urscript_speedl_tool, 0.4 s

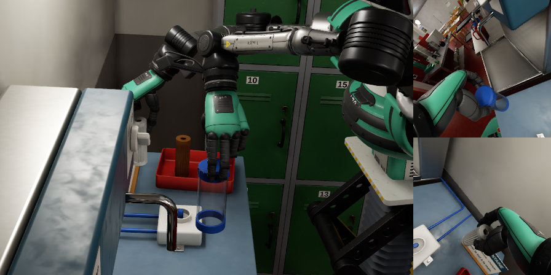R -121 668 1305, 0 100 1, -94 0 -34, 28, tips 15 23 124, 24 65 126, 6 66 125, -10 42 56, -22 41 51. L 45 591 1021, 0 100 0, -15 0 99, 49, tips 14 -15 124, 24 -78 125, 6 -79 125, -10 -43 56, -22 -42 51. Base. Camera 885, 3 46 89, 100 -5 0

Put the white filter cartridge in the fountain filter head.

speedl(in_tool([0.208, -0.108, 0.073, 0.01, 0.01, -0.96]), a=5) # right
rq_move(221) # right
set_thumb([0.000, 0.000, 0.000]) # right
set_index([0.000, 0.000, 0.000]) # right
set_middle([0.000, 0.000, 0.000]) # right
set_ring([0.000, 0.000, 0.000]) # right
set_little([0.000, 0.000, 0.000]) # right
speedl(in_tool([0.000, 0.000, 0.000, 0.00, 0.00, 0.00]), a=5) # left
rq_move(165) # left
set_thumb([0.000, 0.000, 0.000]) # left
set_index([0.000, 0.000, 0.000]) # left
set_middle([0.000, 0.000, 0.000]) # left
set_ring([0.000, 0.000, 0.000]) # left
set_little([0.000, 0.000, 0.000]) # left
set_base([0.000, 0.000, 0.000])
